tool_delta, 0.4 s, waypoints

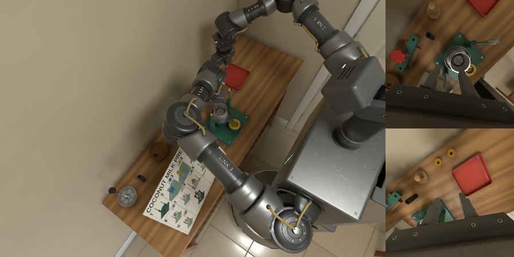R 37 963 763, -5 100 7, 80 0 61, 44. L -15 938 544, 2 99 16, 99 0 -13, 42. Base. Camera 1993, -10 91 41, 99 11 0

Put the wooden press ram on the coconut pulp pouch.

R548391579494526531500 L412373485500490500500 B500500500
